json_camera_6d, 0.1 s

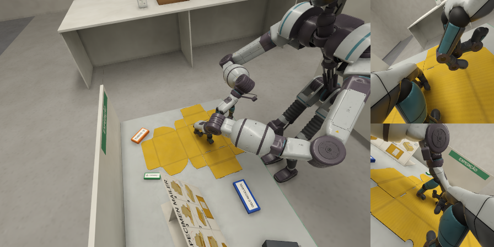R 219 -11 1189, -8 75 65, -89 25 -39, 29, tips 24 24 133, 24 93 135, 8 55 93. L 103 85 1175, 6 69 72, 64 53 -56, 35, tips 28 -19 133, 24 -94 135, 8 -54 93. Base. Camera 904, -8 -70 -71
{"right": {"position": [0.219, -0.011, 1.189], "rotation": [0.454, 0.609, -0.651, -0.888, 0.245, -0.390], "gripper": 0.029, "thumb": [0.024, 0.024, 0.133], "index": [0.024, 0.093, 0.135], "middle": [0.008, 0.055, 0.093]}, "left": {"position": [0.103, 0.085, 1.175], "rotation": [0.766, -0.497, 0.409, 0.640, 0.526, -0.560], "gripper": 0.035, "thumb": [0.028, -0.019, 0.133], "index": [0.024, -0.094, 0.135], "middle": [0.008, -0.054, 0.093]}, "base": [0.000, 0.000, 0.000]}

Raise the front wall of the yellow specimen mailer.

{"right": {"position": [0.248, 0.005, 1.219], "rotation": [0.453, 0.609, -0.651, -0.888, 0.247, -0.388], "gripper": 0.029, "thumb": [0.024, 0.024, 0.133], "index": [0.024, 0.093, 0.135], "middle": [0.008, 0.055, 0.093]}, "left": {"position": [0.109, 0.099, 1.189], "rotation": [0.771, -0.494, 0.403, 0.632, 0.511, -0.583], "gripper": 0.035, "thumb": [0.027, -0.019, 0.133], "index": [0.024, -0.093, 0.138], "middle": [0.009, -0.055, 0.093]}, "base": [0.000, 0.000, 0.000]}
